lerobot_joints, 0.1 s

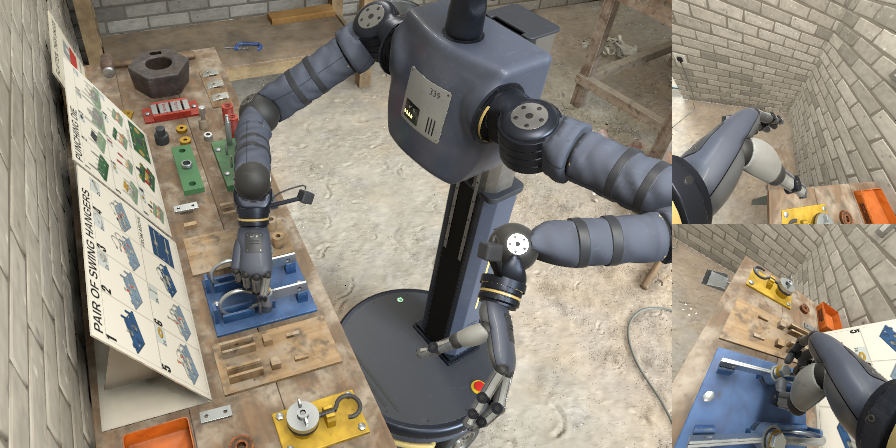R joints 54 19 -65 95 54 -66 3, 520 44 61, 0 -1 -100, 49 87 -1, 13, tips 18 27 107, 17 67 108, 6 43 69, -10 40 61, -22 40 54. L joints 70 105 -76 136 35 -68 156, 448 482 247, 78 -13 -61, -4 -99 15, 96, tips 15 12 123, 21 -106 124, 4 -106 125, -13 -107 122, -28 -104 102. Torso joints 739. Base. Camera 864 797 1025, -41 -60 -69, -84 54 3
{"right_j1.pos": 53.9, "right_j2.pos": 19.4, "right_j3.pos": -64.6, "right_j4.pos": 94.6, "right_j5.pos": 54.2, "right_j6.pos": -66.2, "right_j7.pos": 2.9, "right_grip.pos": 14, "right_thumb_x.pos": 17.9, "right_thumb_y.pos": 27.0, "right_thumb_z.pos": 106.8, "right_index_x.pos": 17.2, "right_index_y.pos": 66.9, "right_index_z.pos": 108.0, "right_middle_x.pos": 6.2, "right_middle_y.pos": 43.0, "right_middle_z.pos": 69.1, "right_ring_x.pos": -9.7, "right_ring_y.pos": 40.3, "right_ring_z.pos": 60.9, "right_little_x.pos": -21.6, "right_little_y.pos": 39.6, "right_little_z.pos": 54.2, "left_j1.pos": 69.9, "left_j2.pos": 105.0, "left_j3.pos": -75.6, "left_j4.pos": 136.1, "left_j5.pos": 35.1, "left_j6.pos": -68.5, "left_j7.pos": 156.2, "left_grip.pos": 100, "left_thumb_x.pos": 15.0, "left_thumb_y.pos": 12.0, "left_thumb_z.pos": 123.1, "left_index_x.pos": 21.1, "left_index_y.pos": -105.7, "left_index_z.pos": 124.2, "left_middle_x.pos": 4.0, "left_middle_y.pos": -106.2, "left_middle_z.pos": 125.3, "left_ring_x.pos": -12.6, "left_ring_y.pos": -106.9, "left_ring_z.pos": 121.5, "left_little_x.pos": -28.2, "left_little_y.pos": -104.4, "left_little_z.pos": 102.2, "t1.pos": 739.2, "forward.pos": 0.0, "left.pos": 0.0, "turn_left.pos": 0.0}

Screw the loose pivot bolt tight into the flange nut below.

{"right_j1.pos": 57.9, "right_j2.pos": 17.4, "right_j3.pos": -65.0, "right_j4.pos": 83.8, "right_j5.pos": 76.2, "right_j6.pos": -67.2, "right_j7.pos": -31.8, "right_grip.pos": 14, "right_thumb_x.pos": 17.0, "right_thumb_y.pos": 26.3, "right_thumb_z.pos": 106.7, "right_index_x.pos": 17.4, "right_index_y.pos": 66.4, "right_index_z.pos": 108.1, "right_middle_x.pos": 6.2, "right_middle_y.pos": 43.5, "right_middle_z.pos": 73.5, "right_ring_x.pos": -10.2, "right_ring_y.pos": 40.4, "right_ring_z.pos": 63.0, "right_little_x.pos": -21.5, "right_little_y.pos": 39.3, "right_little_z.pos": 56.4, "left_j1.pos": 69.9, "left_j2.pos": 105.0, "left_j3.pos": -75.6, "left_j4.pos": 136.1, "left_j5.pos": 35.1, "left_j6.pos": -68.4, "left_j7.pos": 156.2, "left_grip.pos": 100, "left_thumb_x.pos": 15.0, "left_thumb_y.pos": 12.0, "left_thumb_z.pos": 123.1, "left_index_x.pos": 21.1, "left_index_y.pos": -105.7, "left_index_z.pos": 124.2, "left_middle_x.pos": 4.0, "left_middle_y.pos": -106.2, "left_middle_z.pos": 125.3, "left_ring_x.pos": -12.6, "left_ring_y.pos": -106.9, "left_ring_z.pos": 121.5, "left_little_x.pos": -28.2, "left_little_y.pos": -104.4, "left_little_z.pos": 102.2, "t1.pos": 739.2, "forward.pos": 0.2, "left.pos": 0.0, "turn_left.pos": 0.0}
